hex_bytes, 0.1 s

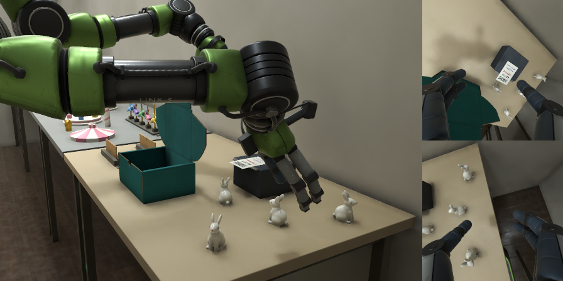R 137 243 621, 43 87 25, 36 8 -93, 73, tips 0 -46 146, 12 44 147, -12 44 147. L 29 153 1037, 25 97 -6, 82 -24 -52, 88, tips 0 52 146, 12 -54 147, -12 -54 147. Base. Camera 382, 0 25 97, 100 0 0

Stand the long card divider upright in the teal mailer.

8058038018008008009618008268008007D98008007D98007F98007FD8207AC7A15E98007ED80080080D80080080D800800800800
